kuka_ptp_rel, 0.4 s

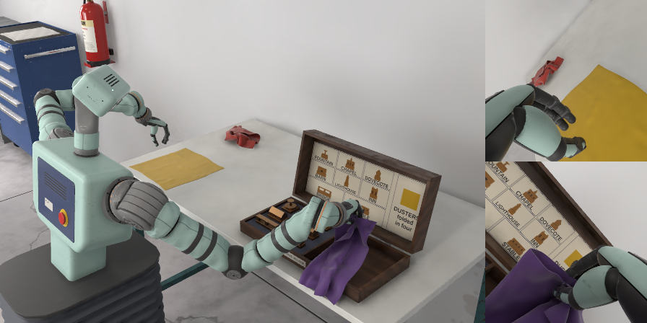R joints 46 25 58 97 68 -109 -4, 555 -530 152, 50 1 -87, 87 2 50, 0, tips 14 39 103, 18 48 106, 3 43 104. L joints 66 97 -52 121 91 -69 70, 500 334 140, 0 0 -100, -100 1 0, 20, tips 13 -23 104, 18 -55 105, 3 -56 105. Torso joints 201. Base. Camera -497 -1288 953, 59 68 -43, 75 -66 -3

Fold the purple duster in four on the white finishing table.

R: PTP_REL {A1 1.01, A2 -1.20, A3 0.09, A4 -0.91, A5 -3.63, A6 2.76, A7 -1.40}
L: GRIP(19.9)
